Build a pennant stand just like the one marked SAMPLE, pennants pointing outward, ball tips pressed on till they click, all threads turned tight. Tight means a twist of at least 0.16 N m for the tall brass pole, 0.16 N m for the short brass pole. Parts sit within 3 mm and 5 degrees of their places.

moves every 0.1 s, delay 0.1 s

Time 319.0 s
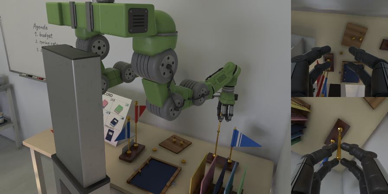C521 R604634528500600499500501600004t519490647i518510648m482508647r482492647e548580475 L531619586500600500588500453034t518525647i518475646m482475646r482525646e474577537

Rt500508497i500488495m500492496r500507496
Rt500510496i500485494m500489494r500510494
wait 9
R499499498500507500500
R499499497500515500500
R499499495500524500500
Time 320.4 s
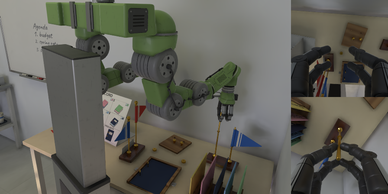C521 R604635528500600499504501600002t519491647i518509647m482506646r482494646e548580475 L531619586500600500588500453034t518525647i518475646m482475646r482525646e474577537

R498499494500531500500t500508496i500489495m500492496r500508496
R498499493500536500500t500506498i500493497m500496498r500504498
R497499493500538499500
R496499494500538499500i500491497m500495498r500505498
R494500495501538500500t500508497i500490496m500494497r500506497
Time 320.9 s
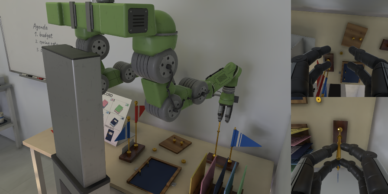C521 R604634525499600499556501583003t518490647i518509647m482506646r482494646e547577473 L531619586500600500588500453034t518525647i518475646m482475646r482525646e474577537

R494500495501539500500i500489496m500492497r500508497e497500497
R493500496500539500500t501509496i500488495m500491496r500509496e497504497
R493499497500539500500t501509496i500486494m500490496r500510496e497503498
R493499498500539500500e497500498
R493499499500539500500e497501499
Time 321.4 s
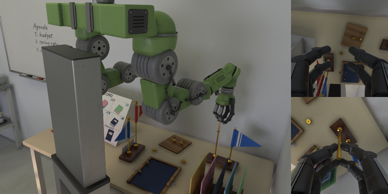C521 R601635523499600500596501528002t518491647i518509647m482506646r482494646e545577471 L531619586500600500588500453034t518525647i518475646m482475646r482525646e474577538

R492499500500539500500e497501499
R492499500500539500500e497500499
R493499501500539500500e497501500
R494500502500538500500e498501501
R494499503500538500500e498499501
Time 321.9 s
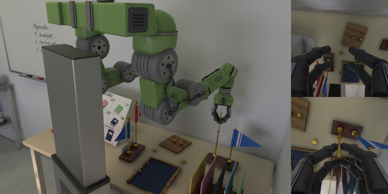C521 R598635523499600501591501460002t518491647i518509647m482506646r482494646e542578470 L531619586500600500588500453034t518525647i518475646m482475646r482525646e474577537

R494499504500537499500e498501502
R495500504500535499500e499501503
R497499503501528500500
R498499502501521500500
R499499501500511500500
